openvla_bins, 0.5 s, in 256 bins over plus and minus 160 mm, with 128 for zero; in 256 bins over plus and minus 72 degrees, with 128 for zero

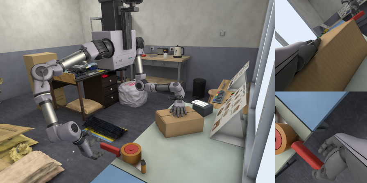R -200 304 909, 54 10 84, 1 99 -12, 50, tips 15 15 124, 23 79 126, 5 80 125, -14 80 122, -35 80 109. L 275 190 1177, -6 99 -9, 22 10 97, 29, tips 54 -104 74, 30 -143 97, 5 -154 102, -20 -145 97, -45 -123 84. Base. Camera 646, -3 -94 -35

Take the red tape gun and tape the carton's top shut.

128 128 128 128 128 128 133 128 128 128 128 128 128 128 128 128 128 128 128 128 128 128 114 125 139 128 130 129 37 130 128 129 128 128 128 128 128 128 128 128 128 128 128 128 147 122 129
